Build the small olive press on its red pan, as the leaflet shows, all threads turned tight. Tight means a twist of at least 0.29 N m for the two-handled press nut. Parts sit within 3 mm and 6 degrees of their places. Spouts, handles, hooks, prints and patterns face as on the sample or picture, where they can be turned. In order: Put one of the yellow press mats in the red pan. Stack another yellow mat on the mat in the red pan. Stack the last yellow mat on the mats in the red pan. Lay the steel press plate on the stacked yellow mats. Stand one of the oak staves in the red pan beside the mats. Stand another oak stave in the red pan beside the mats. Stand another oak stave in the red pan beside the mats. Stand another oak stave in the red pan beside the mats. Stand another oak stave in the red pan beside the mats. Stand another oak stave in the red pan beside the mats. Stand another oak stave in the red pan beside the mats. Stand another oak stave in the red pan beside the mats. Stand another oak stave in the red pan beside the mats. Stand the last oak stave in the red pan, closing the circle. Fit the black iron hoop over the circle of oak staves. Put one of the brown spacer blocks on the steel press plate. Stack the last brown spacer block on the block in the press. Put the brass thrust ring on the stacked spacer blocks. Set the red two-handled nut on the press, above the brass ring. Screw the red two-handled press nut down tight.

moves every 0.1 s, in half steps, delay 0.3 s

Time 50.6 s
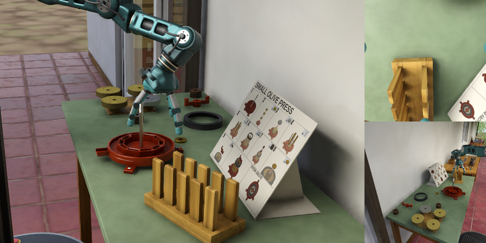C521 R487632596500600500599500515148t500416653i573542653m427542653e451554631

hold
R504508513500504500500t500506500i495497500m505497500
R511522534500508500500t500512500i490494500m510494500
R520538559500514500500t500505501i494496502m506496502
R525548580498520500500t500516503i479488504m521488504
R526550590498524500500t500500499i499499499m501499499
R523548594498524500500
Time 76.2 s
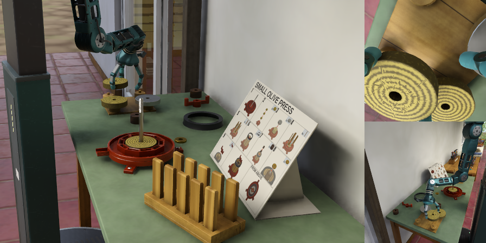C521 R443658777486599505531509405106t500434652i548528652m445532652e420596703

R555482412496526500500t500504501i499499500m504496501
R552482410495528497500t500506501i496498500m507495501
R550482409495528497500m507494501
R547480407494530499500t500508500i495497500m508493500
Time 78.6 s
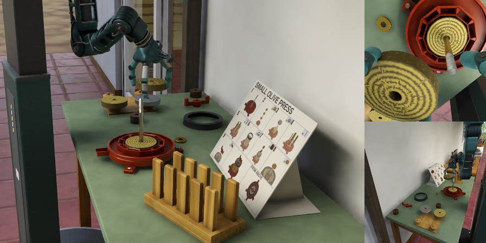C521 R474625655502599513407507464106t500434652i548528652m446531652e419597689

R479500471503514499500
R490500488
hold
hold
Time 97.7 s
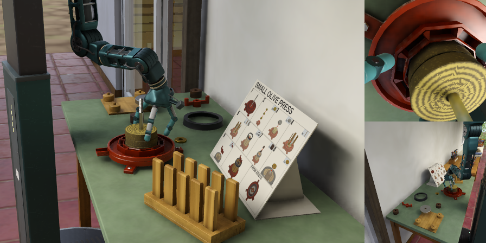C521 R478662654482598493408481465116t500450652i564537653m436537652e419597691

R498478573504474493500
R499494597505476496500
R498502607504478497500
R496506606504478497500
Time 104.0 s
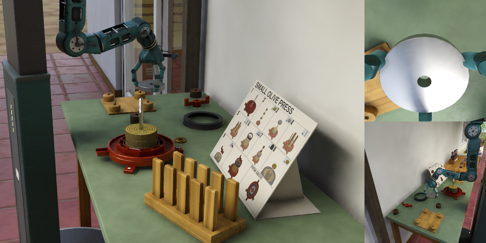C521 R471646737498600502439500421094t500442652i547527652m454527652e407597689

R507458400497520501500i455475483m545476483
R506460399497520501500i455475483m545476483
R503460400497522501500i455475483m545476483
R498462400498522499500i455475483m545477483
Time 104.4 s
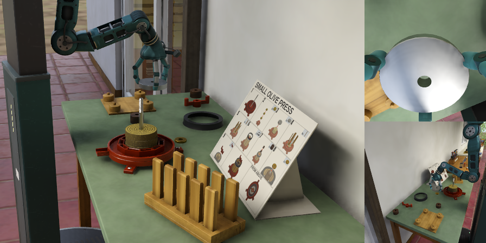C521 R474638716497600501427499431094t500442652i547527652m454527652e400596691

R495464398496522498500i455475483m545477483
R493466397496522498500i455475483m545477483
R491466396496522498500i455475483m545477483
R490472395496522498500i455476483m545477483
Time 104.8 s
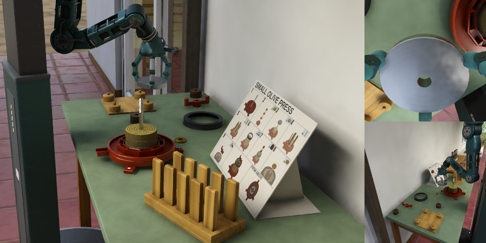C521 R474631696497600501418498443094t500442652i547527652m454527652e400596697

R488476394496522498500i455476483m545477483
R485482395498522499500i455476483m546477483
R487488400499522497500i454476483m546477483
R489492422501516498500i454476483m546477483
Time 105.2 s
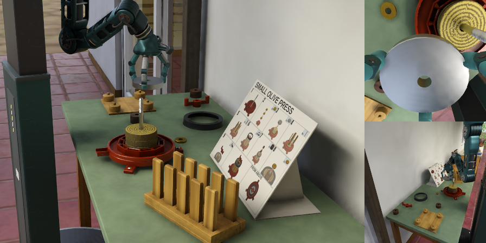C521 R472624671499600500409499459094t500442652i547527652m454527652e407597699

R491494448500510500500i454476483m546478483
R498496474i454476483m546478483
Ri454476483m546478483
Ri454476483m546478483
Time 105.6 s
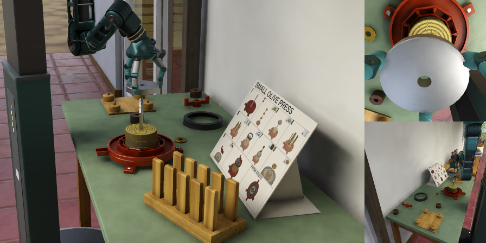C521 R469623652500600501404500472094t500442652i547527652m454527652e415597693

Ri454476483m546478483
R499498502i454476483m546478483
R496510503498502499500i454476483m546478483
R495520504i454476483m546478483
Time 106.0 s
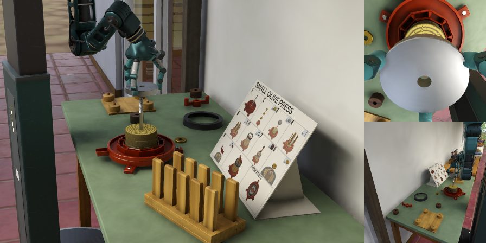C521 R469623650500600500404500473094t500442652i547527652m454527652e417597691

R495520504498500499500i454476483m546479483
R497516501i454476483m546479483
R500512500i454476483m546479483
R500514500i454476483m546479483
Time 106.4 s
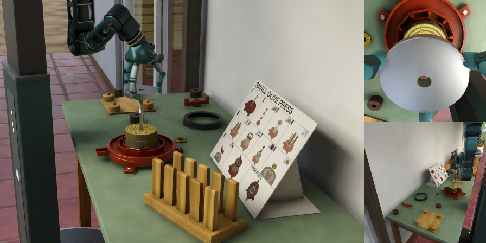C521 R468627651500600499403500474094t500442652i547527652m454527652e415597694

R500532500i454476483m546479483
R498550499i454476483m547479483
R499562502i454476483m547479483
R499566502i454476483m547479483
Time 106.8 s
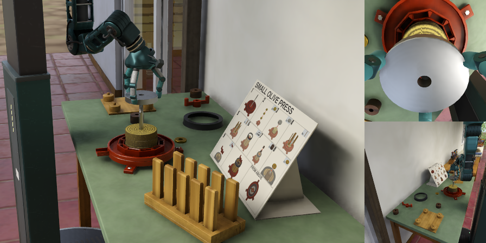C521 R468631651500600499403500474094t500442652i547527652m454527652e414597696

R499566502i454476483m547479483
R500560500i454476483m547479483
R500542500t500535493i453476483m547479483
R499522502i453476483m547479483
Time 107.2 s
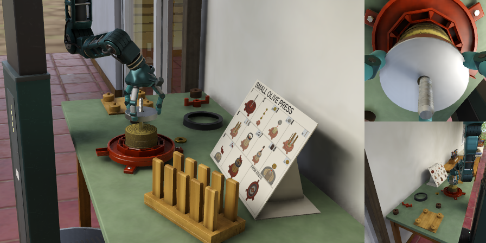C521 R468645651500600499403500474094t500442652i547527652m454527652e411597699

R497506501i453476482m547479483
Ri453476483m547479483
Ri453476482m547480483
R500498500i453476482m547480483
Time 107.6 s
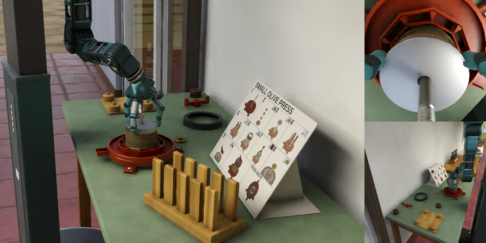C521 R468655651500600499403500474094t500442652i547527652m454527652e411597699

R500502500t500527497i463481490m536483490
Rt500509500i487493499m513494499
Rt500499500i501500500m500500501
Rt500499500m499501500
Rt500499500i501501500m499501500
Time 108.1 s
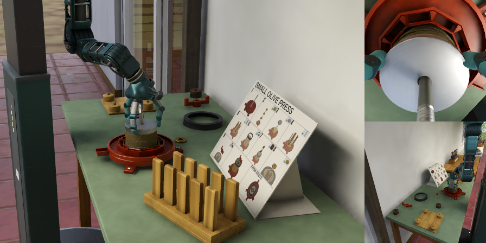C521 R468656651500600499403500474094t500442652i547527652m454527652e411597699

Rt500498500i501501500m499501500
Rt500495500i505503500m494503500
Rt500490500i511506500m489507500
Rt500494500i508505500m491505500
Rt500498500m495503500
hold
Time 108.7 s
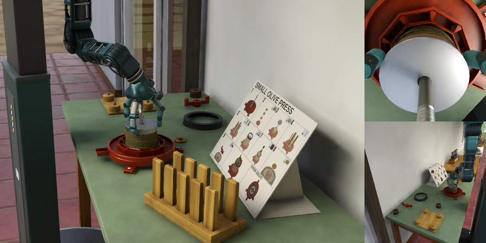C521 R468656651501600499403500474100t500439652i550529652m451528652e411597699

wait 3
R500494500
R500472500
R500450500
R500444500
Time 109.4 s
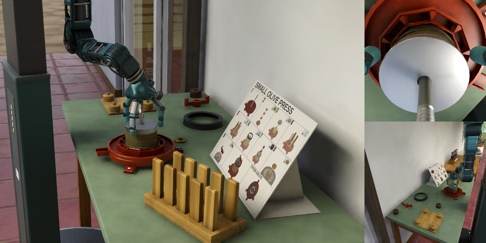C521 R468656651501600499403500474118t500433652i558534652m442534653e411597699

R500450500
R500472500
hold
hold
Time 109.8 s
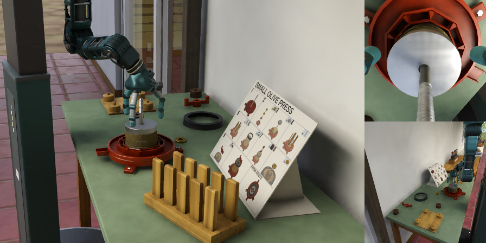C521 R468647651501600499403500474118t500433652i558534652m442534653e411597699

R520498501t500506500i498499500m502499500
R538496504503502499500t500512500i493496500m507496500
R553496503502504501500t500514500i490494500m510494500
R558496501502506501500t500508500i490494500m510494500
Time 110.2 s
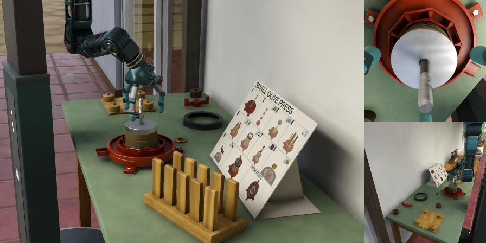C521 R468643651501600499403500474118t500433652i558534652m442534653e411597699

R552498500500504500500i490494500m510494500
R536498501497504501500t500501500i490494500m510494500
R518498500t500503500i490494500m510494500
Rt500506500i490494500m510494500
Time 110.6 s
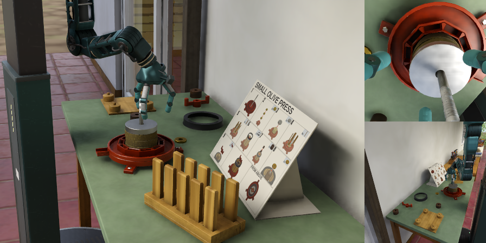C521 R479642652500600500403500477096t500446652i549529652m450529653e416597693

R500500500t500510500i490494500m510494500
Rt500512500i490494500m511494500
Rt500512500i490494500m511494500
Rt500512500i491495500m509495500 B500500501
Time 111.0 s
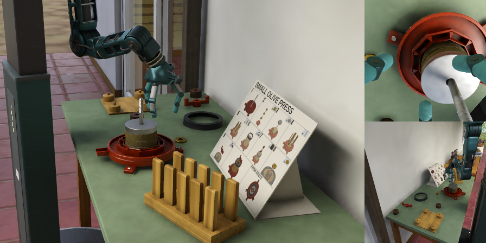C521 R484642651499600499402499478076t500449652i538522652m462522653e418597691

Rt500512500i496497500m505497500 B498500507
Rt500503500i497498499m504498499 B496500515
Rt500511496i484491493m517490493 B493500525
Rt500504500i498499500m501499500 B491500533
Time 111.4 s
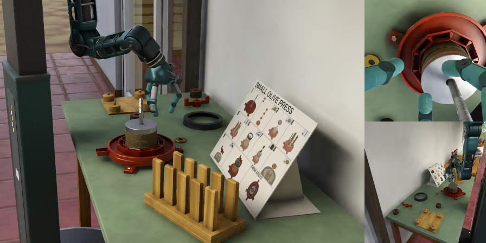C521 R484642651500600499402499478048t500464653i526515653m474515653e418597691

Rt500508498i493496497m508496497 B489500540
R499500502t500497502i507504503m492504503 B487499547
Rt500499501i505503502 B485499554
B483499559
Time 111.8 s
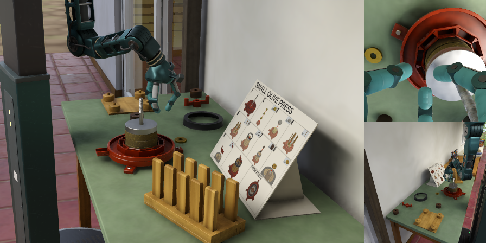C521 R483642656500600499404499472025t500475651i516509649m485509650e415597691

B482499564
B481499570
R500498500 B479499575
B478498578
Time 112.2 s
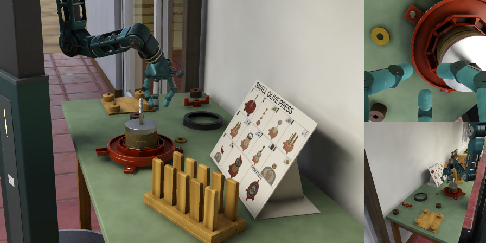C521 R481642667500600499410499457035t500474652i522513652m478513652e408597691

R500500500500498500500 B478498580
B478498580
B478498580
B477498581
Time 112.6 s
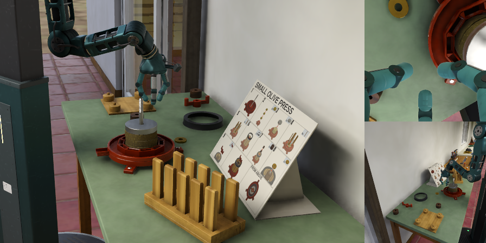C521 R476642682500600499422499438036t500474652i523513652m477513652e399597688

B478498580
B478498577
B479498574
B480498571
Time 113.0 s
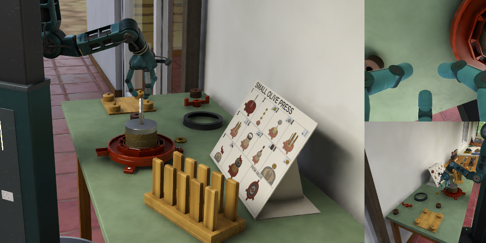C521 R467642694500600499438499422036t500474652i523513652m477513652e390597683

B482498566
B483499560
B485499554
R502500500 B487499549
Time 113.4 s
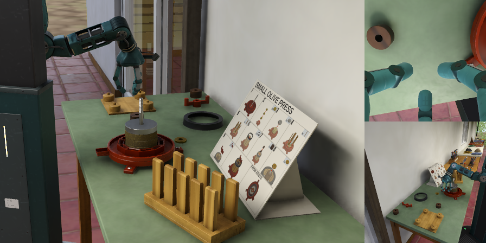C521 R454642706501600499461499408036t500474652i523513652m477513652e383597676

B488499543
B490499535
B493499526
R500500500 B495499518
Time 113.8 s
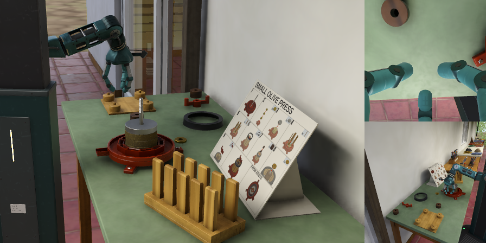C521 R444642711501600499477499403036t500474652i523513652m477513652e379597670

B497499510
R502500500 B497499504
B492499501
B482499500
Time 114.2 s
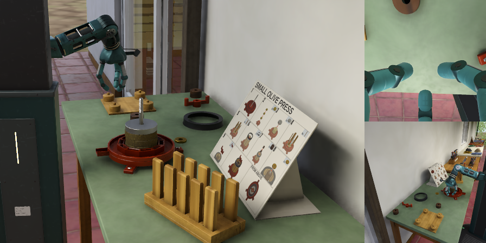C521 R439642713501600499485499401036t500474652i523513652m477513652e378597666

R499500496502502500500 B471499498
B461500495
R501496490 B452500494
B445500496
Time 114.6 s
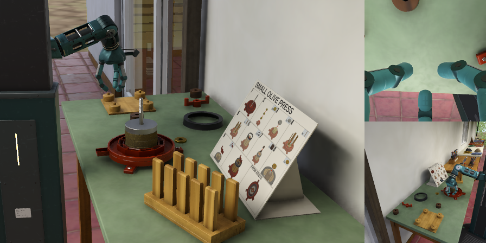C521 R438643711501600499487499401036t500474652i523513652m477513652e378597662

B440500496
B437501496
B434501496
B434501498
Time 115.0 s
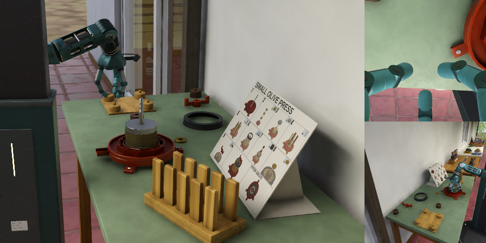C521 R441642690501600500486500401036t500474652i523513652m477513652e380597642

B435501499
B438501500
B443501500
B449501501
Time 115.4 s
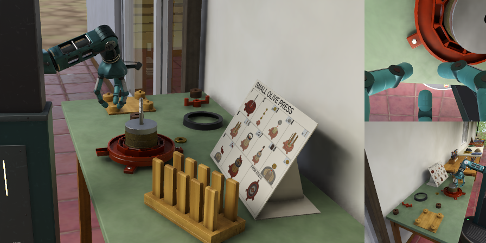C521 R445642661501600500486500401036t500474652i523513652m477513652e384597614

B457500501
B465500502
B475500501
B485500500
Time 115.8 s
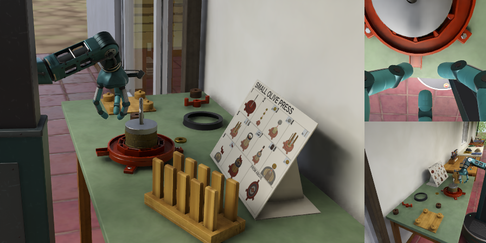C521 R448642638501600500485500401036t500474652i523513652m477513652e388597589

B495500499
B499500492
B499500480
B498501467
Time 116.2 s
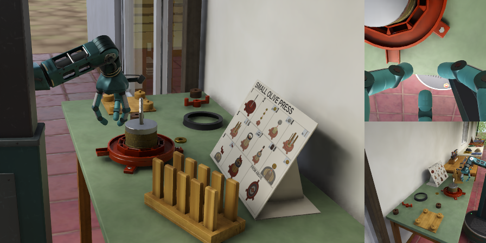C521 R450642623501600500485500401036t500474652i523513652m477513652e389597577

B496501455
R502500494 B495501445
R502500496 B494501436
B494501431
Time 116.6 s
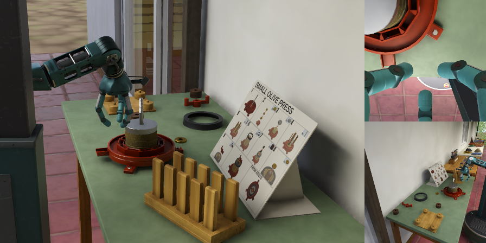C521 R452642622501600499481500402036t500474652i523513652m477513652e391597576

B494501427
B494501425
B494501426
B494501430
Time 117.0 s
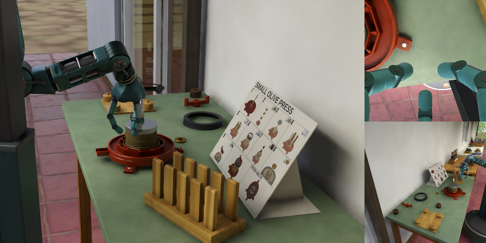C521 R465642604501600500462500408036t500474652i523513652m477513652e395597573

B495501436
B496501443
B496501452
B497501463
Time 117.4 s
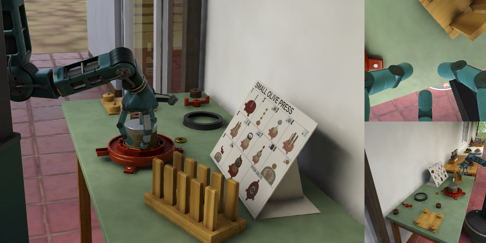C521 R474642583501600499442500419036t500474652i523513652m477513652e399597568

B498501475
B499501488
R499500503
hold
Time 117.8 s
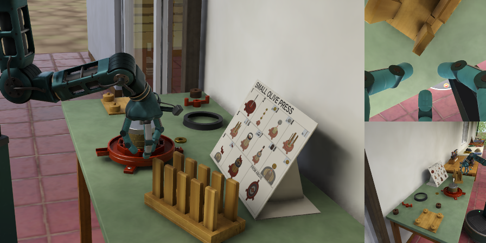C521 R477642567500600499430500428036t500474652i523513652m477513652e401597565

hold
hold
hold
R522490506502502499500 B500500500
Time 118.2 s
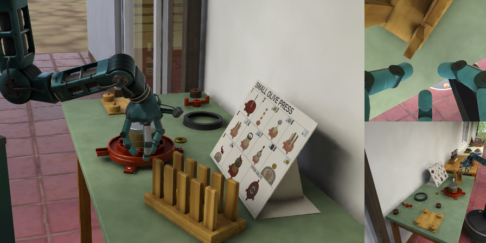C521 R477642565500600499429500430036t500474652i523513652m477513652e401597564

R543484514502504499500
R549494518500504500500
R542508517501504502500
R524508509
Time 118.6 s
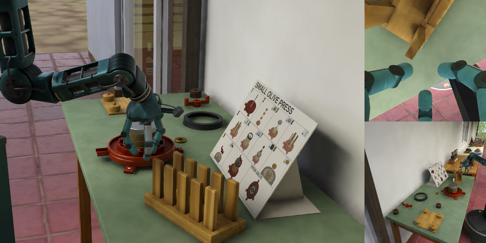C521 R479641566501600500428500430036t500474652i523513652m477513652e402597564

R506502503
hold
hold
R500500500
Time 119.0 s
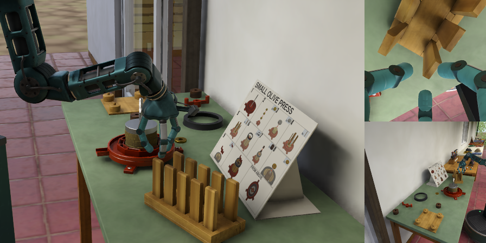C521 R488642569500600500427500432036t500474652i523513652m477513652e410596564

hold
R496504493498502501500
R487512478498506501500
R483520475500508500500
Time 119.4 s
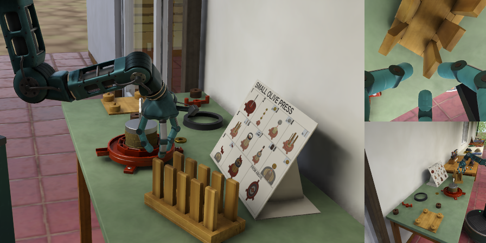C521 R488642569500600500426500432036t500474652i523513652m477513652e410596564

R490530487
R498536497
R500540500
R500532500
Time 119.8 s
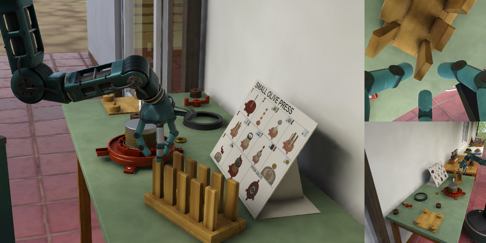C521 R486644566500600500424500435036t500474652i523513652m477513652e408596563

hold
hold
hold
hold
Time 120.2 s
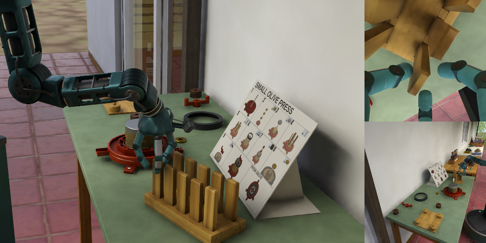C521 R485652565500600500424500435036t500474652i523513652m477513652e407597563

Rt500502500i498499500m502499500
Rt500505500i496498500m504498500
hold
Rt500505500i496498500m504498500
